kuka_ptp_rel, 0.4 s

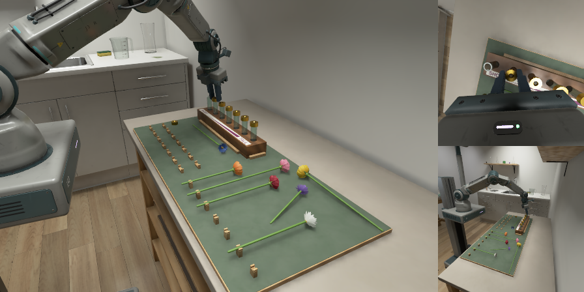R joints -13 58 33 72 -33 42 21, 649 370 942, 19 21 -96, 49 -87 -9, 25. Torso joints 588. Base. Camera 312 -679 1273, 28 85 -44, 95 -32 -2

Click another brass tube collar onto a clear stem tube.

PTP_REL {A1 -3.49, A2 -0.04, A3 -3.77, A4 -0.08, A5 -2.81, A6 -0.28, A7 3.05}
GRIP(0.8)
